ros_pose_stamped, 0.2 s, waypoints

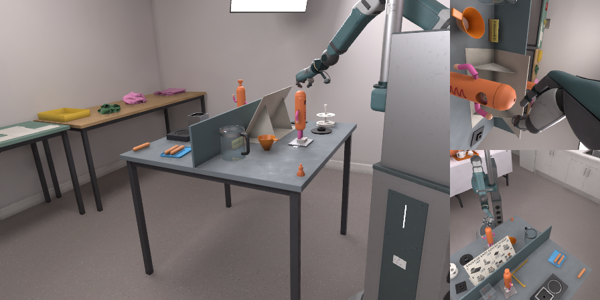R 60 732 309, 52 57 -64, -73 68 1, 11, tips 15 28 124, 15 64 125, 6 43 74. Base. Camera -1065 -559 536, 43 85 -31, 88 -47 -7
pose: {position: {x: 0.0601, y: 0.7319, z: 0.3095}, orientation: {x: -0.360, y: 0.830, z: 0.175, w: 0.389}}
gripper: {position: 0.0105}
thumb: {thumb_x: 0.0150, thumb_y: 0.0283, thumb_z: 0.1240}
index: {index_x: 0.0154, index_y: 0.0641, index_z: 0.1251}
middle: {middle_x: 0.0064, middle_y: 0.0435, middle_z: 0.0739}
base: {forward: 0.0000, left: 0.0000, turn_left: 0.000}

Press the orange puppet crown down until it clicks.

pose: {position: {x: 0.0603, y: 0.7313, z: 0.3082}, orientation: {x: -0.360, y: 0.830, z: 0.176, w: 0.389}}
gripper: {position: 0.0000}
thumb: {thumb_x: 0.0160, thumb_y: 0.0403, thumb_z: 0.1210}
index: {index_x: 0.0174, index_y: 0.0521, index_z: 0.1211}
middle: {middle_x: 0.0064, middle_y: 0.0435, middle_z: 0.0729}
